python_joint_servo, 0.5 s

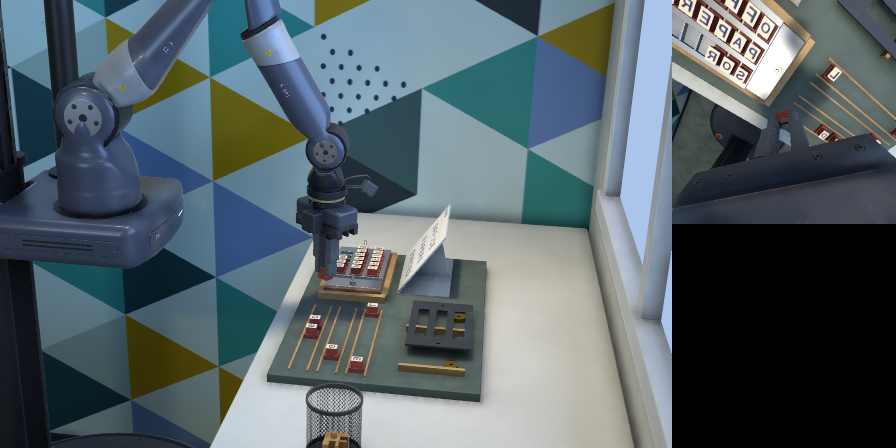R joints -5 50 100 0 30 -48, 461 32 89, 0 0 -100, 80 -60 0, 16. Torso joints 531. Base. Camera 736 -1555 785, -15 92 -36, 99 17 2
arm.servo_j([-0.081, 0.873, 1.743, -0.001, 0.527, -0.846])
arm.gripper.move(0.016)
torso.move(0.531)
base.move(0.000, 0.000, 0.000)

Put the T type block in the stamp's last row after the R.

arm.servo_j([-0.229, 0.872, 1.690, 0.007, 0.583, 0.408])
arm.gripper.move(0.011)
